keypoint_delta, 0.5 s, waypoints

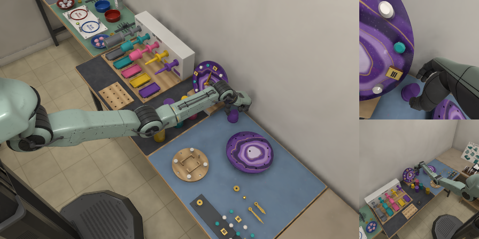R 289 1132 842, 0 100 0, 89 0 45, 59, tips 20 17 148, 31 95 150, 8 96 150, -13 48 79. Base. Camera 1210, 1 82 57, 100 -1 0

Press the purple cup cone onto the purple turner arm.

R499546502497501496505500500t499500500i500500500m500500500r500500500
